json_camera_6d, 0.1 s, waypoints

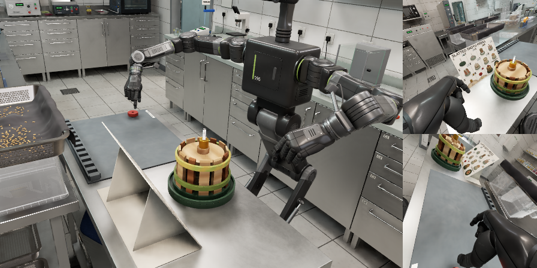R -319 -155 1670, -2 90 44, -7 44 -90, 48, tips 15 4 124, 15 91 125, 7 43 74, -10 40 66, -21 40 59. L 236 62 903, -14 62 77, 97 -6 23, 43, tips 15 -7 124, 15 -87 125, 6 -44 74, -10 -40 66, -22 -39 60. Base. Camera 741, 5 -89 -45
{"right": {"position": [-0.319, -0.155, 1.670], "rotation": [0.998, 0.046, -0.050, -0.065, 0.436, -0.897], "gripper": 0.048, "thumb": [0.015, 0.004, 0.124], "index": [0.015, 0.091, 0.125], "middle": [0.007, 0.043, 0.074], "ring": [-0.010, 0.040, 0.066], "little": [-0.021, 0.040, 0.059]}, "left": {"position": [0.236, 0.062, 0.903], "rotation": [-0.189, -0.782, 0.593, 0.971, -0.061, 0.230], "gripper": 0.043, "thumb": [0.015, -0.007, 0.124], "index": [0.015, -0.087, 0.125], "middle": [0.006, -0.044, 0.074], "ring": [-0.010, -0.040, 0.066], "little": [-0.022, -0.039, 0.060]}, "base": [0.000, 0.000, 0.000]}

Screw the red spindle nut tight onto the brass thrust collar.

{"right": {"position": [-0.363, -0.158, 1.751], "rotation": [0.999, 0.027, 0.035, 0.019, 0.445, -0.895], "gripper": 0.049, "thumb": [0.015, 0.004, 0.124], "index": [0.015, 0.091, 0.125], "middle": [0.007, 0.043, 0.074], "ring": [-0.010, 0.040, 0.066], "little": [-0.021, 0.040, 0.059]}, "left": {"position": [0.236, 0.062, 0.903], "rotation": [-0.196, -0.782, 0.592, 0.970, -0.064, 0.236], "gripper": 0.043, "thumb": [0.015, -0.007, 0.124], "index": [0.015, -0.087, 0.125], "middle": [0.006, -0.044, 0.074], "ring": [-0.010, -0.040, 0.065], "little": [-0.021, -0.039, 0.060]}, "base": [0.000, 0.001, -0.001]}
